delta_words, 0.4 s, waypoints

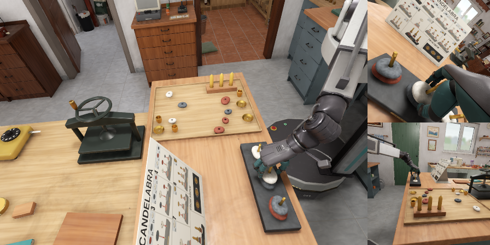R 238 655 360, -1 100 -1, -100 -1 -4, 48, tips 16 15 122, 24 78 123, 7 76 123, -8 29 64, -17 31 56. Base. Camera 1532, -7 72 69, 100 9 0

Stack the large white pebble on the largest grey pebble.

R up 48 away 1 open 6t500497500i500503500m500505500r500500503l500499504 B500500500
